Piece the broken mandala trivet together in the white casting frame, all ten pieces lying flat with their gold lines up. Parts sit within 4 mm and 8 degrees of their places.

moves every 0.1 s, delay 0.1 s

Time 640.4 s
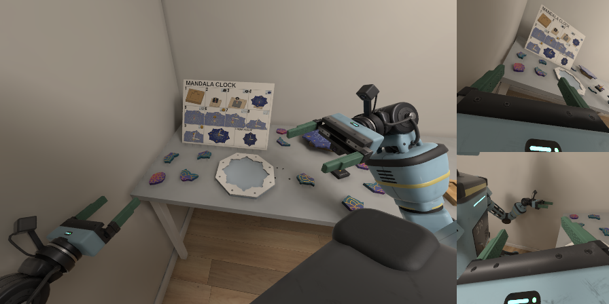C540 R540555318406516471471501596110e615600283 L427595315525515596595476479110e418623194 E471540

hold
R500497500 L500497500
R500490500e500491500 L500489500e503492502
R500481499501500500500e500482499 L500479501501500500500e505483502
R500475499e501476500 L499473501501500501500e504477502
R500472500501500500500e501474502 L500471500e503477503
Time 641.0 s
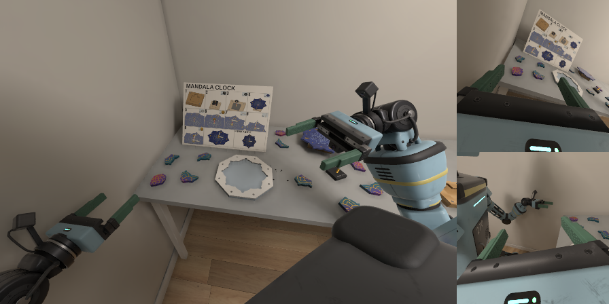C540 R539554319406516471471500596110e614601285 L426593317525514596595477479110e418624197 E471540

R501474500e501475500 L500474500500500500500e503476501
R501478500e500477498 L500477500e503475498
R500479499e500477497 L500478500e502475497
R500478500e500476497 L500479500e502474497
R500481501e501477495 L501484499e503474495
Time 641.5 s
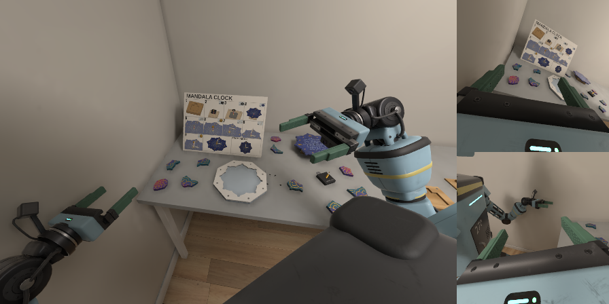C540 R536555325405516471471500596110e612601290 L423593323525514596595477479110e417625203 E471540

R499488501499500500500e501479492 L501490499e503475493
R499497501498500500500e501487493 L500499499499500500500e503484493
R499503501 L499505500498500499500e502495497
Le500501500
hold
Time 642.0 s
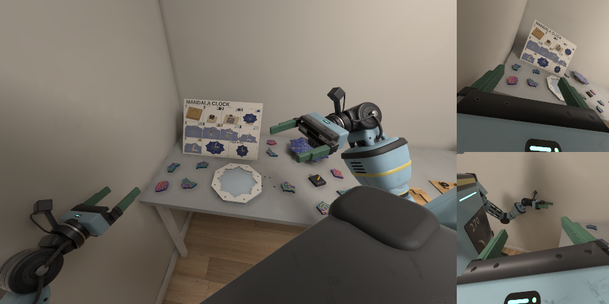C540 R533561331406515471471502596110e609602293 L420600328525515596595476479110e415624205 E471540

L500497500
hold
R506505501499500498500
R514514502498501497472
R524525504492504489500
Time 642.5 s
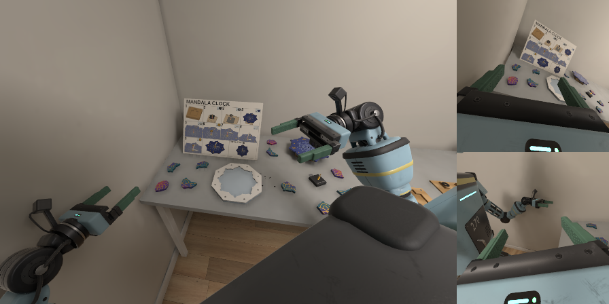C540 R535562331406517471471503596110e610602292 L420599328525515596595476479110e415624205 E471540

R531535506485507480500
R534538507480510473500
R533538507478513471500
R530535507479516470500
R528533507481519470500 L500500500
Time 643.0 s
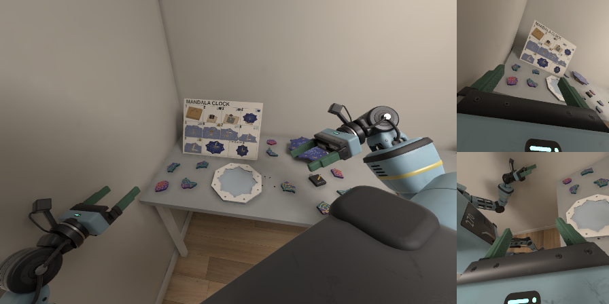C540 R549578334412542476492536593091e621594284 L420599328525515596595476479110e415624205 E471540

R527531506482522472500
R527530506484525473500
R527529506486527474500
R527528505487528475500
R528529505489530476500
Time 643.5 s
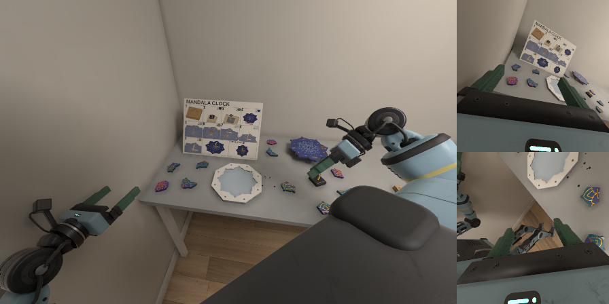C540 R565597337439579491558552563082e630584279 L420599328525515596595476479110e415624205 E471540

R528528505492532477500
R528528505495533478500
R529528505497534479500
R530529505499535481500
R531530504502536482500
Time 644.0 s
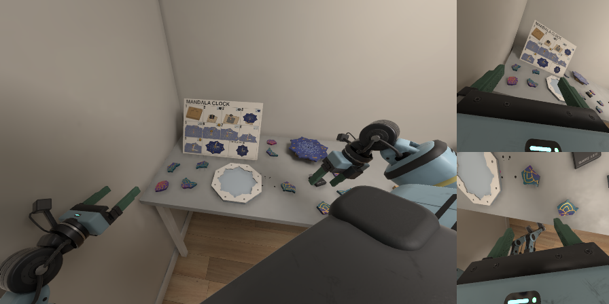C540 R579611340471596506595528515082e633581273 L420599328525515596595476479110e415624205 E471540

R533532503505536483500
R534535503508535484500
R530537503509531487500
R525537502509526489500
R516532501507518493500
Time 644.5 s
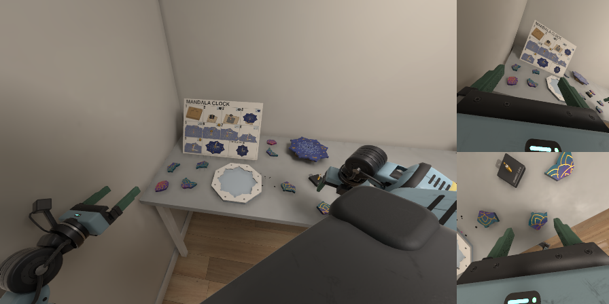C540 R597631342512597523587501451082e633584265 L420599328525515596595476479110e415624205 E471540

R507524500504509496500
R502514500502503498500
R501506501
hold
hold
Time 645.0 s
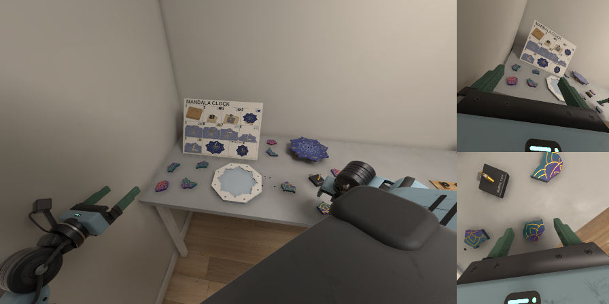C540 R601640342520594526580500440082e632588263 L420599328525515596595476479110e415624205 E471540

hold
R497510499500499500492
R495520499500498500500
R495523499500498500500
R498519500
R499511500
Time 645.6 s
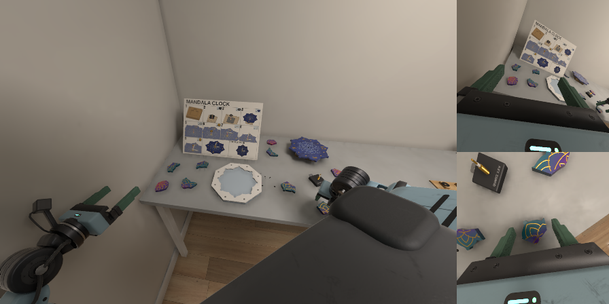C540 R599646342520594527581499442074e631589263 L420599328525515596595476479110e415624205 E471540

R500504500
hold
hold
hold
R500500500500499500492
hold
